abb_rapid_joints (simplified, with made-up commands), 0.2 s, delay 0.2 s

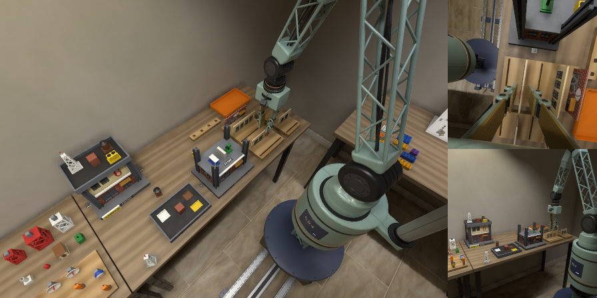R joints 88 22 140 0 19 81, 45 -475 112, 0 0 -100, 20 -98 0, 31. Torso joints 30. Base. Camera 640 36 930, -33 -49 -80, -83 55 1
MoveAbsJ [88.1,21.7,139.6,-0.3,18.7,80.8], v10, fine, tool0;
g_MoveTo 30.9;
Set_torso [30.4];
Set_base [0.0,0.0,0.0];

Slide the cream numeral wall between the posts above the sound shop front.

MoveAbsJ [88.1,25.7,140.6,-0.3,13.7,81.3], v150, fine, tool0;
